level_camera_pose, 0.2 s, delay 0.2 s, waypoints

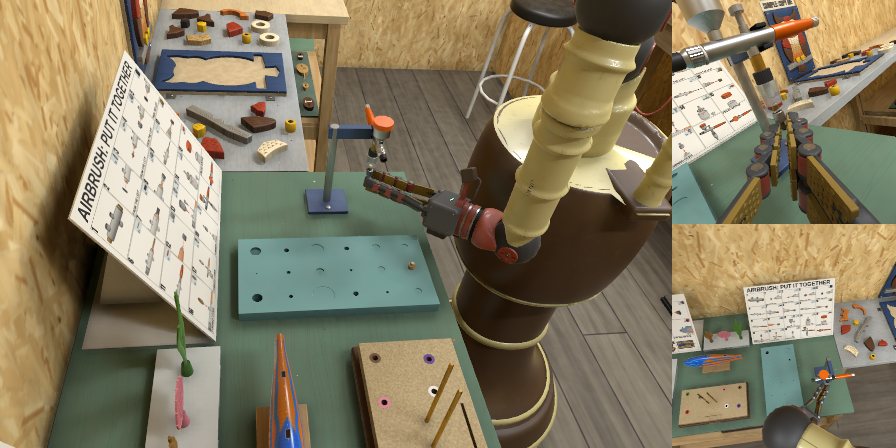R 137 641 807, -85 5 53, 52 31 80, 5. Base. Camera 713, 7 68 73, 100 -10 0
R534660452415505553552531580005 B500500500

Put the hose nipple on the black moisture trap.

R534659452415505553552531580000 B500499500
